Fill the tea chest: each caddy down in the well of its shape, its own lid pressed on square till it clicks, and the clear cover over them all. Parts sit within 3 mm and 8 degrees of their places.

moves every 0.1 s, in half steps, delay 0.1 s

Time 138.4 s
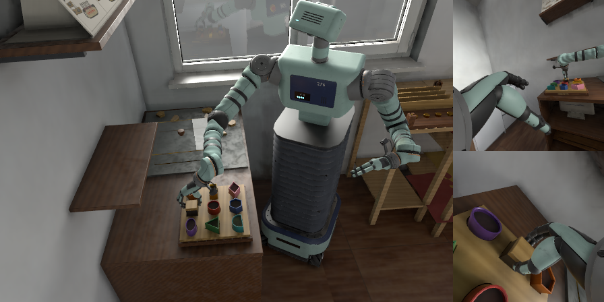C539 R451736455500600500400500495047t513508604i520568605m505568605e479692532 L609714467422562511552553567081t513510603i518411604m503410605e678716544

R487458543500506500500t500496500i500506500m500506500e474498530
R477464577500512500500t500495500i500506500m500506500
R468476604500516500500t500495500
R462486622502518500500
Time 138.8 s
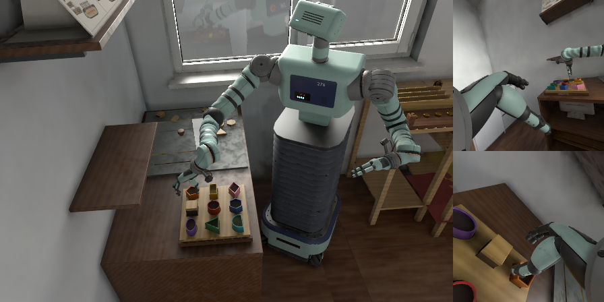C539 R447728466500600499400500501060t513503605i520576605m505576605e474692539 L609714467422562511552553567081t513510603i518411604m503410605e678716544

R460490628502520498500
R460492628502522498500e474508601
R460492628502522500500
R460492628502520500500
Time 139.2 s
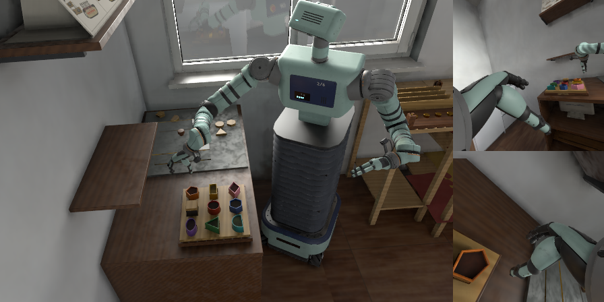C539 R438726494500600499401500516064t513501604i520577605m505577605e467697561 L609714467422562511552553567081t513510603i518411604m503410605e678716544

R460494628502520500500
R460496628502520498500
R460496628502520498500
R460496628502522500500
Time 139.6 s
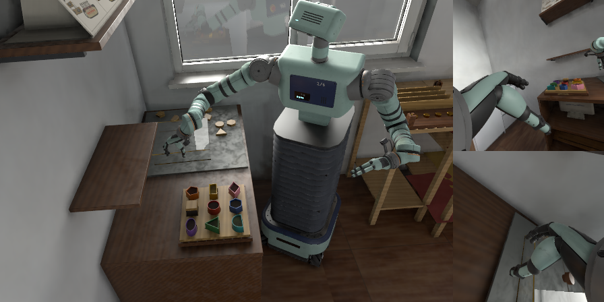C539 R429725522500600499405501530064t513501604i520577605m505577605e464694585 L609714467422562511552553567081t513510603i518411604m503410605e678717544

R462498628502522500500
R462498628502520500500
R460498628502520500500e529480580
R460498628502520500500e534486572
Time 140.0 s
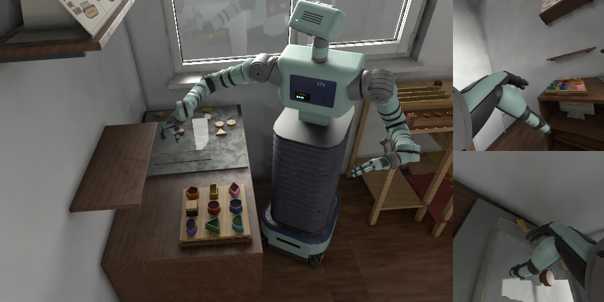C539 R419724550500600499410501545064t513501604i520577605m505577605e467687607 L609714467422562511552553567081t513510603i518411604m503410605e678717544

R462500628502520500500e534488564
R462500628502520500500
R460500628502520500500
R460502630502522502500
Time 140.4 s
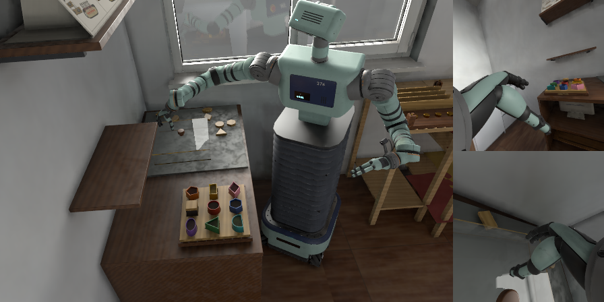C539 R410725577501600499418501557064t513501604i520577605m505577605e474684622 L609714467422562511552553567081t513510603i518411604m503410605e678717544

R462504630502522502500
R462504628502520500500
R462512626502520500500
R462522626502520502500
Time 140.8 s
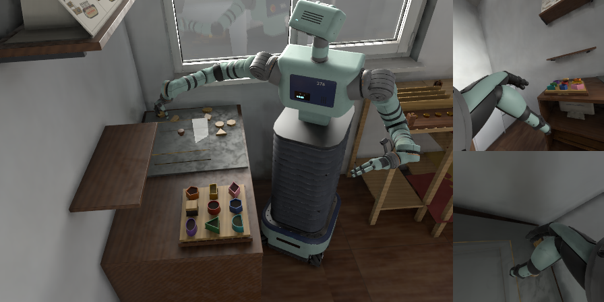C539 R401726605501600499428501569064t513501604i520577605m505577605e480683630 L609714468422562511552553567081t513510603i518411604m503410605e678717544

R464530624502520502500
R465534620502518502500
R469536606502516502500
R477536585502514502500
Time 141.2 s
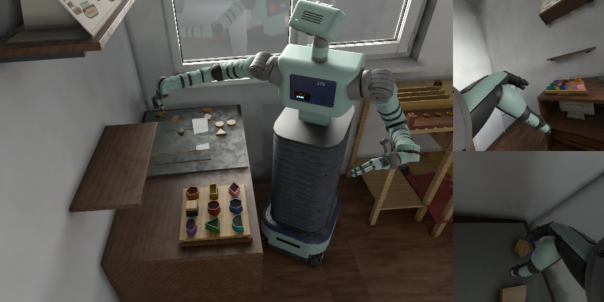C539 R392734631501600499438502579064t513501604i520577605m505577605e480682630 L609714468422562511552553567081t513510603i518411604m503410605e678717544

R487534553504508502500
R494530528504504502500
R499518512502502502500
hold
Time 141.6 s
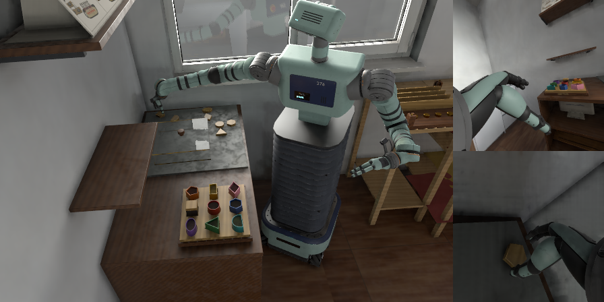C539 R389741641501600500443501582064t513501604i520577605m505577605e476684625 L609714468422562511552553567081t513510603i518411604m503410605e678717544

hold
R502498500
hold
R502502498
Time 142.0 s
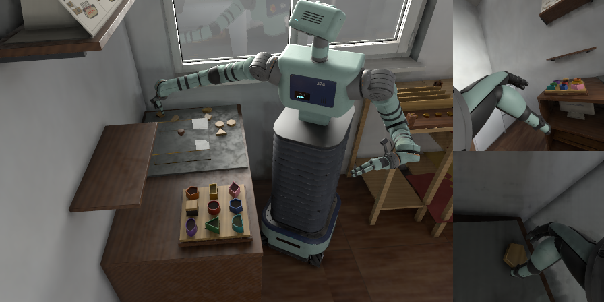C539 R389742642500600500443500582064t513501604i520577605m505577605e476684624 L609714468422562511552553567081t513510603i518411604m503410605e678717544

R502508498500502502500
R502514498
R502518498
R502516500
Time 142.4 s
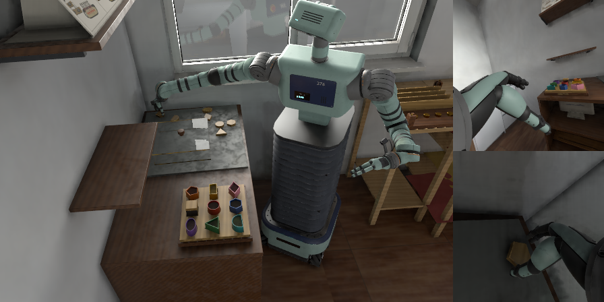C539 R389745641499600500444500583064t513501604i520577605m505577605e476685623 L609714468422562511552553567081t513510603i518411604m503410605e678717544

R502512500t500503500i500497500m500497500
R502506500t500509500i500492500m500492500
R502500500t500512500i500488500m500488500
R502498500t500512500i500488500m500488500
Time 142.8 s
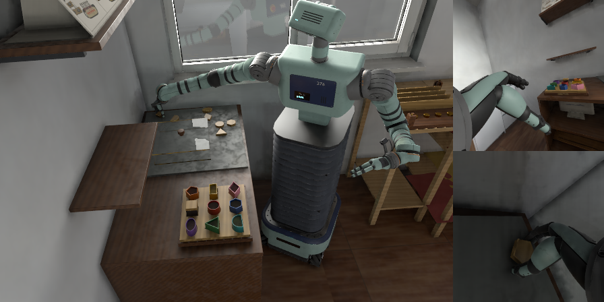C539 R389748641500600500444500583053t513506605i520572605m505572605e475687622 L609714468422562511552553567081t513510603i518411604m503410605e678717544

Rt500511500i500490500m500489500
Rt500505499i499498499m500498499
Rt501521496i498492498m500492497
Rt503535490i498485497m500485495
Rt504538487i498481496m499482494
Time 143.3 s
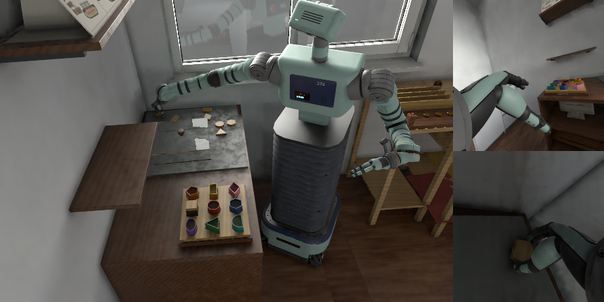C539 R389748641500600500444500583042t513511604i520566605m505566605e475687622 L609714468422562511552553567081t513510603i518411604m503410605e678717544

Rt504538486i498479495m499480493
Ri497478495m500479493
R502494498
R504494496
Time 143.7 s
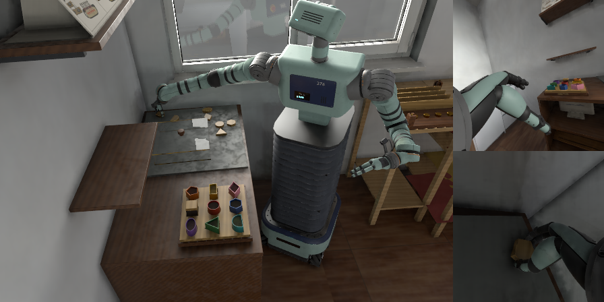C539 R389748641500600500444500583039t513514604i521565605m504565605e475687622 L609714468422562511552553567081t513510603i518411604m503410605e678717544

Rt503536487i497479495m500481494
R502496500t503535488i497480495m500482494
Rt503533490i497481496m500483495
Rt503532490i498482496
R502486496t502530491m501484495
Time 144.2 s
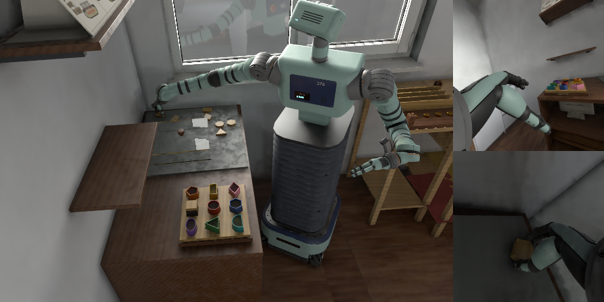C539 R389748641499600500444500583039t513513604i521565605m504565605e476687622 L609714468422562511552553567081t513510603i518411604m503410605e678717544

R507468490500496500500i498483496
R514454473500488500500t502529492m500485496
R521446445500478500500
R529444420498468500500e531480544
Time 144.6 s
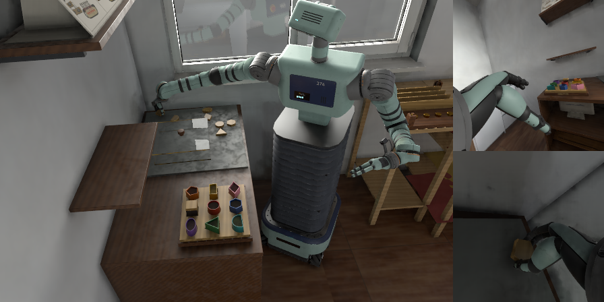C539 R390742638499600500440499580039t513513604i522565605m505565605e478685626 L609714468422562511552553567081t513510603i518411604m503410605e678717544

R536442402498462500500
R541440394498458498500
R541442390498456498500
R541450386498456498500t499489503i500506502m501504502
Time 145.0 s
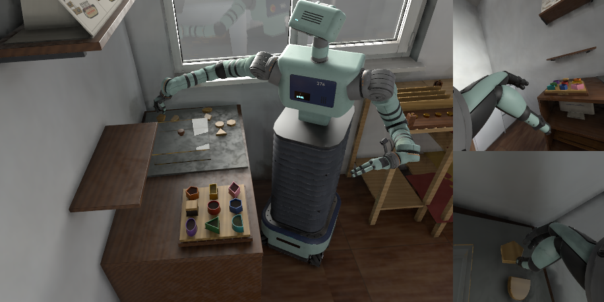C539 R398730618499600500420499561011t513530601i520554603m504555603e485681635 L609714468422562511552553567081t513510603i518411604m503410605e678717544

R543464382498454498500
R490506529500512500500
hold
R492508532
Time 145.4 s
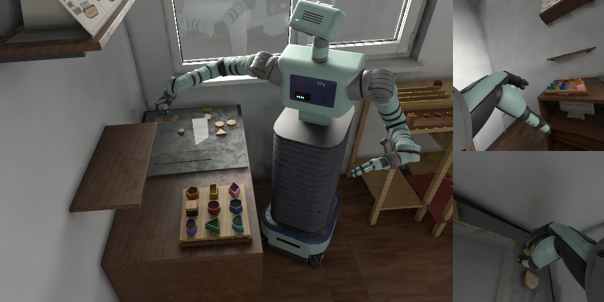C539 R402725605499600501412499547024t513522604i520559605m505558605e485680636 L609714467422562511552553567081t513510603i518411604m503410605e678717544

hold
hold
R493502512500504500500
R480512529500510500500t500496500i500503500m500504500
